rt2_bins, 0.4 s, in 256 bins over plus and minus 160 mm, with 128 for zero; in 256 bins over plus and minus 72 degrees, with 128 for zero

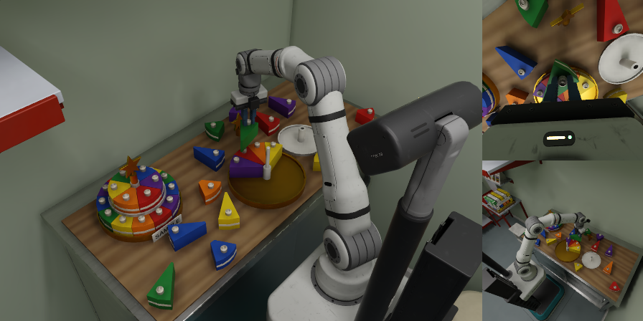R 593 -200 1061, 1 0 -100, -36 -93 0, 18. Base. Camera -180 646 1941, 51 -53 -68, -72 -69 0

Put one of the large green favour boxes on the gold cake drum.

0 73 93 129 128 128 100 220 128 128 128
